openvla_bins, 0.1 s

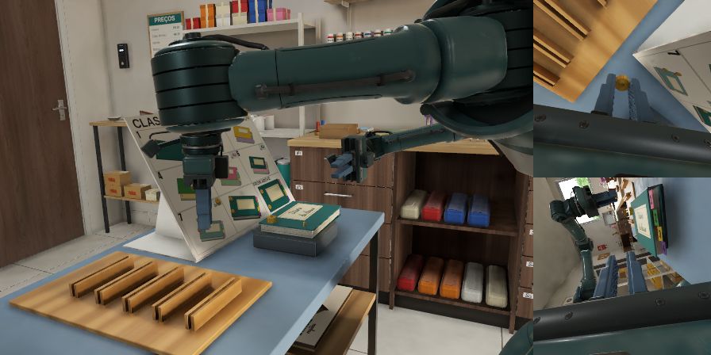R 164 -18 1011, -57 31 -76, 10 95 31, 14. L -109 75 765, 2 98 21, -1 -21 98, 19. Base. Camera 322, -3 -98 -22

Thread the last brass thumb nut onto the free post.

128 128 128 128 128 128 32 150 122 134 128 104 123 25 128 128 128
